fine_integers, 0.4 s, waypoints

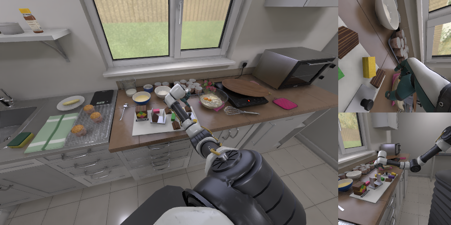R 478 -593 999, -32 -47 -82, 83 -56 0, 45, tips 15 6 125, 15 87 126, 6 43 74, -10 40 66, -21 39 59. Base. Head -40 43. Camera 57 -59 1527, 55 -47 -69, -64 -77 0
47771,-59326,99861,24306,12996,-7672,4457,1497,569,12458,1531,8730,12564,597,4322,7445,-963,3999,6589,-2113,3912,5931,0,0,0,-6984,7538

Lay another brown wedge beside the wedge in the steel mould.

47387,-60313,94251,23433,12923,-8546,4453,1500,562,12457,1534,8747,12564,600,4326,7371,-969,3997,6547,-2090,3909,5932,0,22,0,-6982,7538
